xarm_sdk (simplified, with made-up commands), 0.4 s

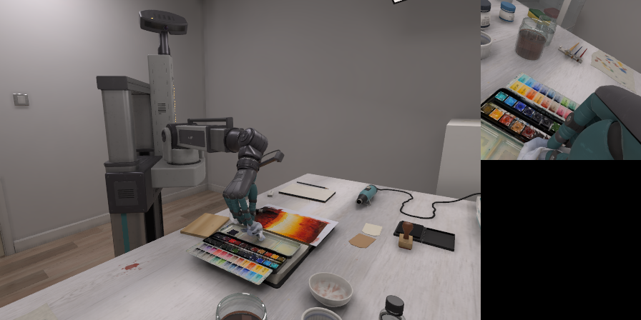R 290 -614 89, 18 -15 -97, -66 -75 0, 0, tips 16 41 122, 22 53 121, 4 49 124, -12 47 120, -28 50 106. Camera 211 -1247 383, 9 98 -20, 100 -9 0
arm.set_servo_cartesian([290.4, -613.8, 88.6, -179.7, -13.2, -41.1])
arm.set_gripper_position(0)
arm.move_thumb(15.9, 41.2, 122.4)
arm.move_index(22.0, 53.4, 120.7)
arm.move_middle(3.5, 49.1, 123.9)
arm.move_ring(-12.2, 47.4, 119.8)
arm.move_little(-27.8, 49.7, 106.1)

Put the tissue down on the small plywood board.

arm.set_servo_cartesian([277.4, -603.5, 56.9, -179.7, -13.4, -41.1])
arm.move_thumb(16.7, 58.9, 114.6)
arm.move_index(20.7, 44.6, 117.5)
arm.move_middle(5.0, 42.6, 120.1)
arm.move_little(-27.8, 49.7, 106.2)
